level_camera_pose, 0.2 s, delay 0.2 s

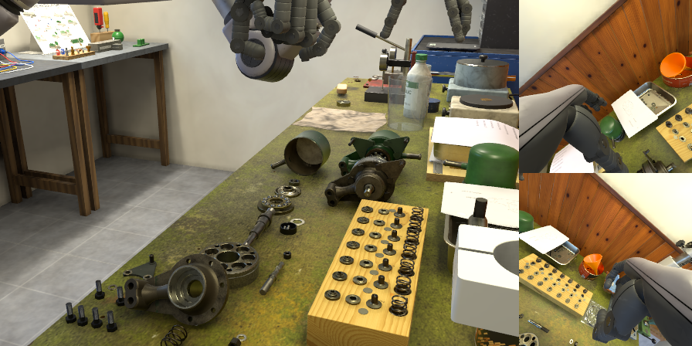R 23 86 561, 0 100 0, 93 0 -37, 22, tips 15 21 109, 23 72 109, 5 44 74, -11 40 66, -27 38 60. L 267 84 874, 0 100 0, -93 0 36, 96, tips 15 12 123, 26 -105 124, 5 -106 125, -16 -106 122, -40 -102 103. Base. Camera 405, 0 35 94, 100 0 0
R506521390500600500593500463022t500500500i500500500m500500500r500500500l500500500 L567521469500600500407500536096t500500500i500500500m500500500r500500500l500500500 B500500500

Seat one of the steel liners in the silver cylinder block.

R506521390500600500593500463021i500499500m500500501 L567521468500600500407500537096 B500553500
